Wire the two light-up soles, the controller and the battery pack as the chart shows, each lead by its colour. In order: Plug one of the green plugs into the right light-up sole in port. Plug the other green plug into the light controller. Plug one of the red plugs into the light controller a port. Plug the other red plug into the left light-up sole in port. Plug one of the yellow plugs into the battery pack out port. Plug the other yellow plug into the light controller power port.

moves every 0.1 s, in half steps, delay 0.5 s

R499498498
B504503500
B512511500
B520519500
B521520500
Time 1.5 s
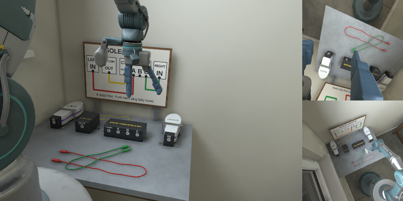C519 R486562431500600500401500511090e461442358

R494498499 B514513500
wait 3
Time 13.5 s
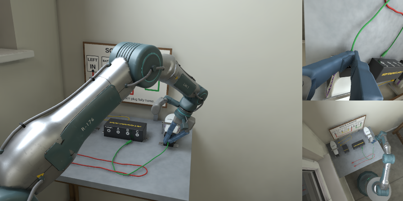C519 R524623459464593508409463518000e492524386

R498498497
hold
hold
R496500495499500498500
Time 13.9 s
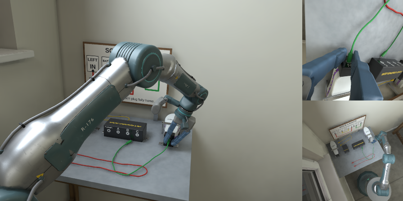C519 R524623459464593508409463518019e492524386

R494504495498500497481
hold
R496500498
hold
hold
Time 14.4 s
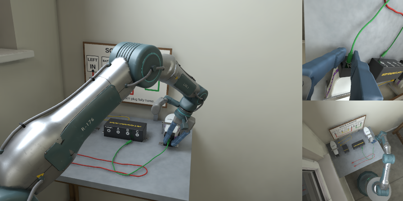C519 R524623459464593508409463518019e492524386

hold
hold
hold
hold
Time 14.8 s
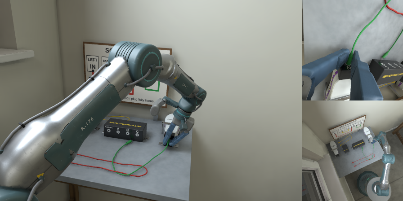C519 R523624459465593507408464518010e492524386

hold
R496494498
hold
R497496500
R498496504
hold
R497496502
R497496500
R498496497
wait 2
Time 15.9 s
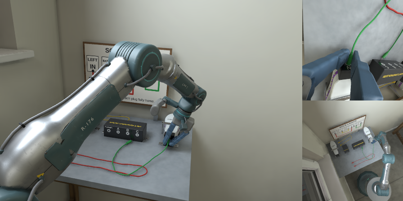C519 R523624459465593506408464519010e492524386

R495496496500500500510
R495494496500500500509
hold
R499496498
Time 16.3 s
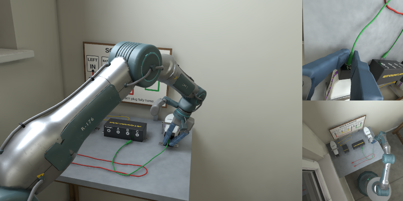C519 R523624459465593507408464519010e492524386

hold
hold
hold
hold
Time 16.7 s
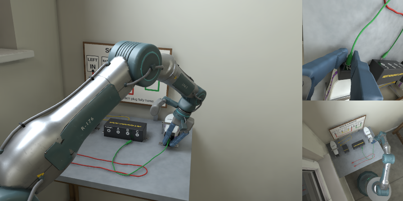C519 R523624458465593507408464519020e492523386

hold
R503472498500504500500
R500448497500510500500
R467446502502518499500
R420466509500524500511
R386488516500528500500
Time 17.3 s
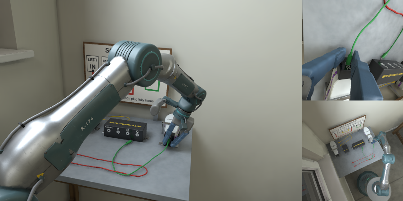C519 R523624458465593507408464519019e492524386

R375502519500530500500
R375510519500530500500
R381510517500528500500
R405508512500522500500
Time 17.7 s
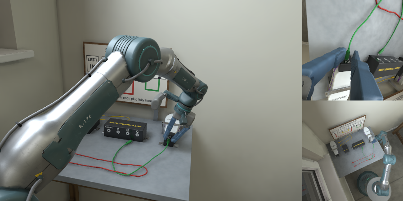C519 R519616459466593510410464527019e486515382

R434504508501516502500
R467500502
hold
R497496500
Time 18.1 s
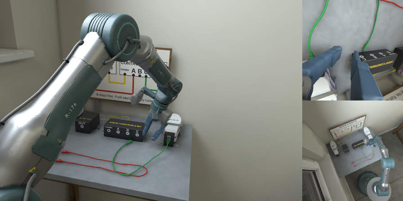C519 R494617463469594516418465545030e473506381

hold
hold
hold
R492514496500502500489
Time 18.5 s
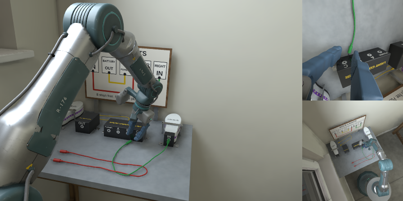C519 R483618465471594519423465553030e468503381

R484534495
R479550498500502500500
R478550501502502499497
R484540502
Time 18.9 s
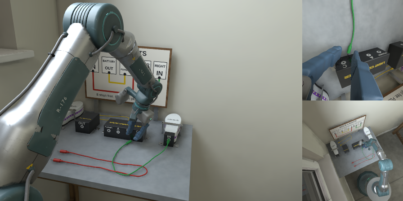C519 R483618465470593520423464553030e468503381

R490524503502500499497
R494510502
R496504501
hold
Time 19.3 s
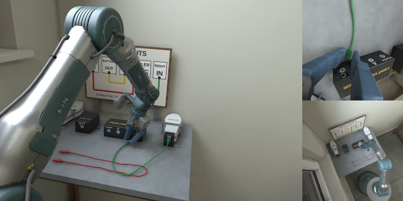C519 R479627465470593520424464554016e468506384

hold
R496504501500500500487
hold
hold
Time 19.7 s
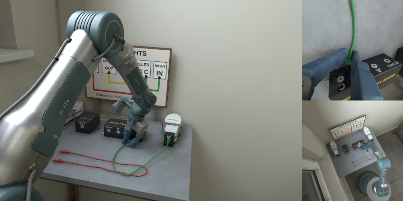C519 R478631466471594520423465554013e468508386

hold
R497502500500500500500
hold
hold
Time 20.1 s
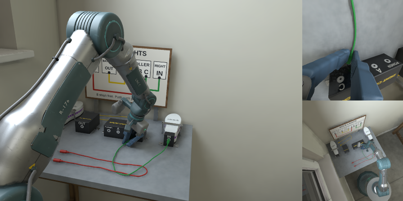C519 R478631466471594520424465554009e468508386

R497488490500490500500
R502474479500478500500
R517464473500462500500
R530466473500450500500
R537474480500452500500
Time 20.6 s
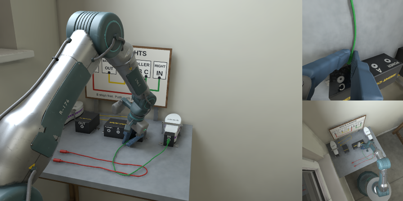C519 R478631466471594520424465555008e468508386

R534484485498462501500
R520490490498480501500
hold
R498496497
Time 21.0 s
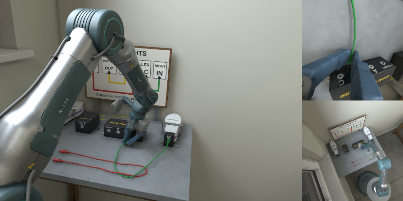C519 R480626462468594515415465539008e470507384

R496498498500500497500
hold
hold
R501496504
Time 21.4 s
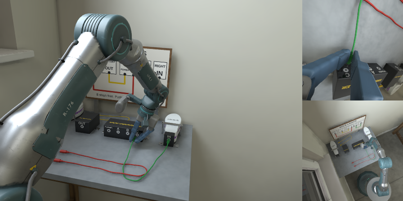C519 R487623459465593507409464519008e473509385

R502498513
R503498520500498503500
R503498520
R501498512500500500500
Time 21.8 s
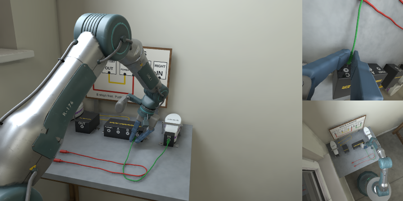C519 R486623459466594507408465519008e473509385

hold
hold
R498498501
R500498503
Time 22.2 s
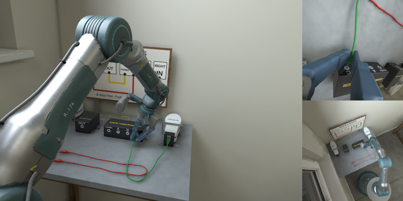C519 R487623462464593506409464518008e474512387

R500498510
R501498519
R501498519
R501500519
hold
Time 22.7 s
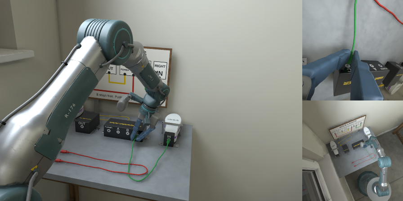C519 R487623463465593506408464519008e474512387

hold
R498500504
R497500500
R498498497
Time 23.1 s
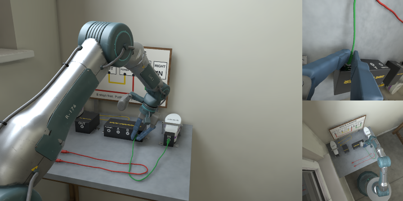C519 R488623466465593506409464519008e474514389

hold
hold
R496498498500500500511
hold
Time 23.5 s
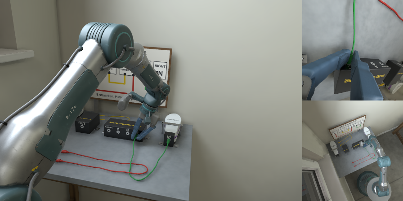C519 R488623466465593506408464519008e474514389

hold
R499498498
hold
hold
hold
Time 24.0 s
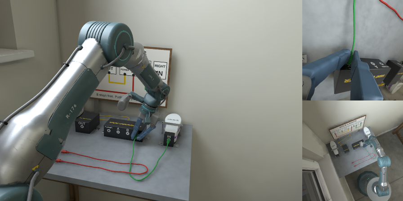C519 R488623466465593506408464519011e474513388

hold
R500498497
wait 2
R505474489502492499500
R501452482502482499500
R477446465500462500500
R440460452498446501511
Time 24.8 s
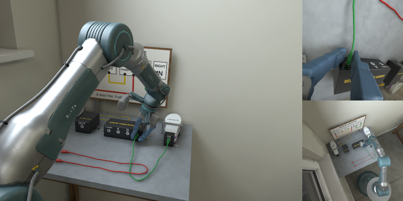C519 R488623466465593506408464519019e474513388

R407480454500436500500
R389494462499432498500
R380506468497430500500
R380506471498432501500
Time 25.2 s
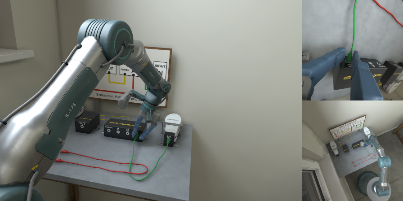C519 R488618463465593504407464510019e472510386

R382506470498432501500
R383504469500432500500
R384506470500434500500
R386506472498434501500
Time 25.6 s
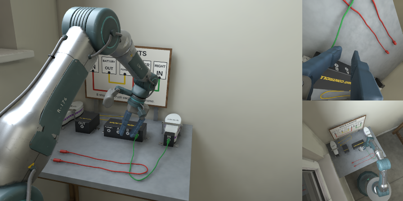C519 R466615454468594486414465463030e461505386

R388506472498436501500
R397506474500440500500
R418504478500452500500
R442502485498466501500
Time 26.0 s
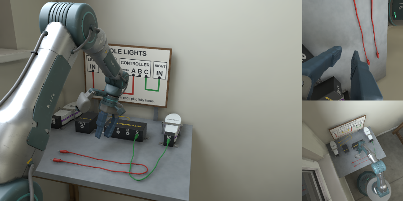C519 R445616449477594474437465430030e447503387

R473500493498482501500
R492498496
R500496497501500502500
hold
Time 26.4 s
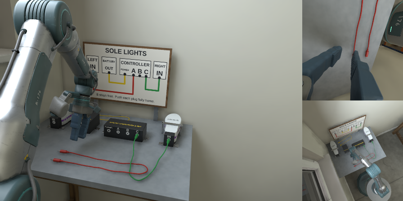C519 R423618444491594466474465410030e433503388

hold
hold
hold
hold
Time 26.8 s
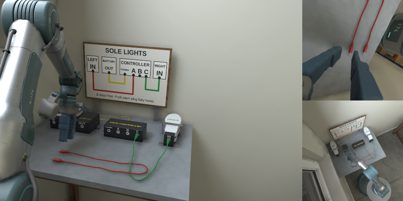C519 R418618443495593465485464408030e430503388

R503498498
hold
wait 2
R507514490500498500489
R513534481500494500500
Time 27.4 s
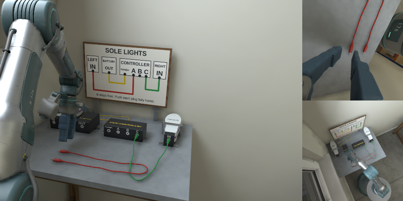C519 R418618443494593465484464408030e430503388

R512548476500494500500
R508548477500494500500
R505538479500496500497
R501526484500498500494
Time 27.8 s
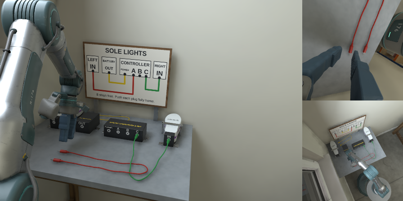C519 R418619442495593465485464408030e431503388

R500512493
R499504496
R499504496500500500487
hold
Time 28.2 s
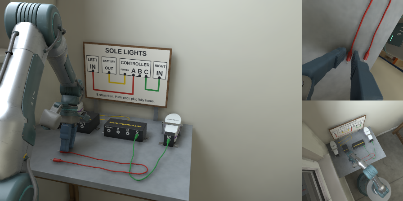C519 R420630438496593464489464407013e431506390

hold
hold
hold
hold
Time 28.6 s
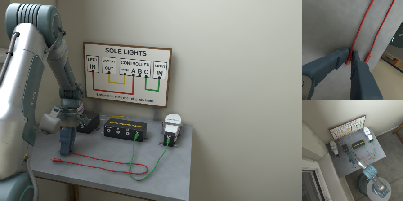C519 R420630438496593465489464407009e430506390

R506484498500512500500
R514464502500526500500
R533458515500544500500
R552468524498558501500
R562484531498566501500
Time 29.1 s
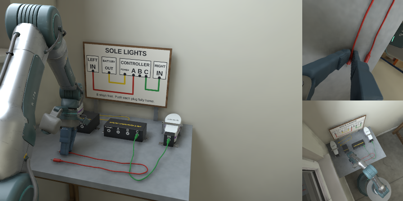C519 R420630438496593464489464407008e430506390

R567492531500566500500
R565496532502566499500
R565494532503566500500
R565496532503566500500
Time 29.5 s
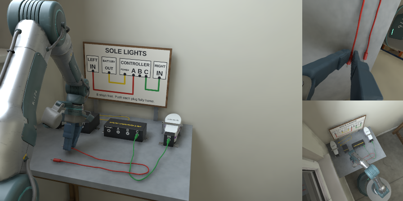C519 R426624441486593467463464414008e437503388

R565496532500566500500
R566498533500566500500
R566498533502566499500
R566498536502566499500
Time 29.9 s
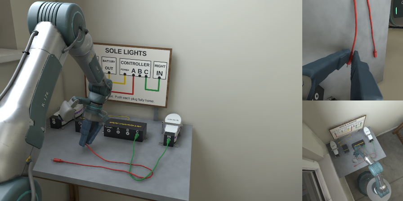C519 R439623447472593477428464441008e448504388

R561496537502562499500
R550496538502552499500
R534496537502538499500
R516498523502520499500
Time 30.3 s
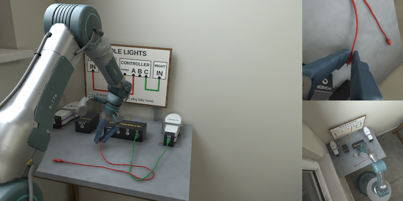C519 R455623455464593494408463487008e457505387

hold
hold
hold
hold
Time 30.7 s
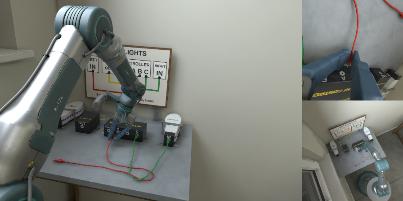C519 R464623462464593506408464516008e462506386

hold
R497496500
R494496499
hold
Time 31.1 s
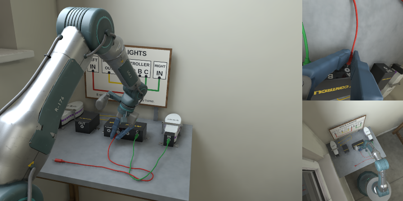C519 R465623464465593507409464519008e462506386

hold
R499498498
hold
R500498503
R500498507499500498500
R501500512
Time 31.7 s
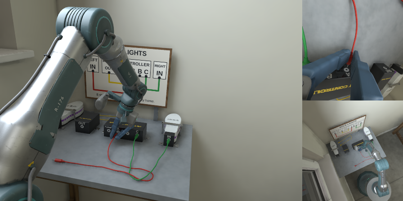C519 R464623464465593507409464518008e462506386

R502500516
R502498516
hold
hold
hold
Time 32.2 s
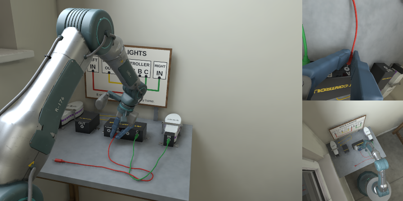C519 R464623465465594506408465519008e462507388

R501500512
R503500520
R503500520
R503500518
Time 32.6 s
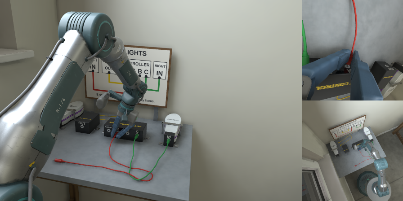C519 R465623467465593506408465518008e462508389

R501500512
hold
R500500503
R499500498
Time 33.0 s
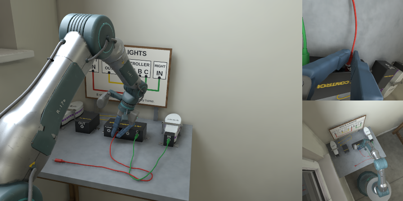C519 R465623470465593506408465519008e463510390

R498500497
hold
hold
R499500498500500500511
hold
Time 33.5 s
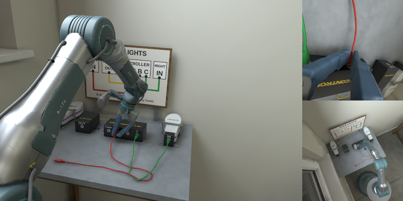C519 R465623470465594506408465518008e463510390

hold
hold
hold
hold
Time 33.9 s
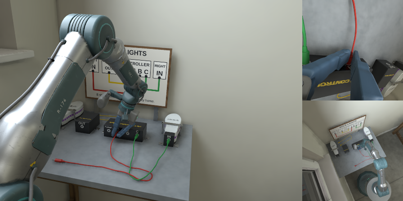C519 R465623470465594507408465518011e462510390

R503476490500492500500
R503454480500478500500
R491446460500460500500
R469458441500444500511
R445478434498436501500
R430494435499434498500
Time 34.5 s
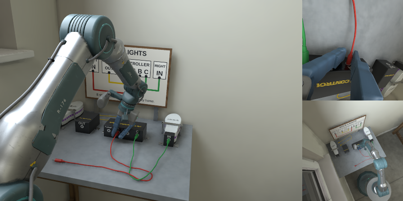C519 R465623470465593506408465518019e462509390

R424504436499434498500
R422506438497432500500
R424506439497434500500
R424506439498434501500
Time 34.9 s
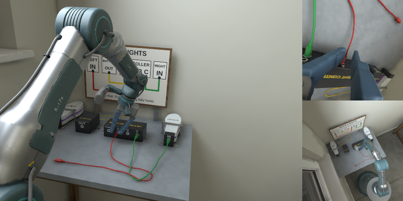C519 R462614461465593496407464489028e459504385

R424506439498434501500
R426506440500434500500
R428506441500436500500
R430504445498438501500
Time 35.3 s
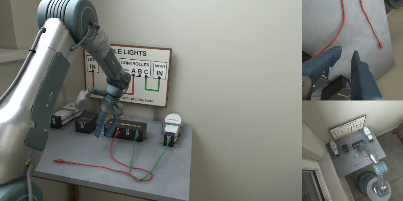C519 R447615448471594480422465448030e449500384

R441504454497448500500
R457502465499462498500
R477500479500480500500
hold
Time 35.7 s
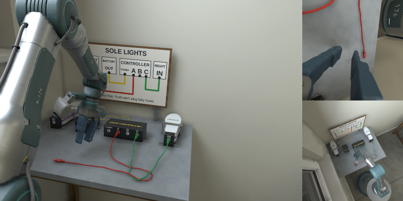C519 R431617436484594469455465418030e438497381

hold
hold
hold
hold
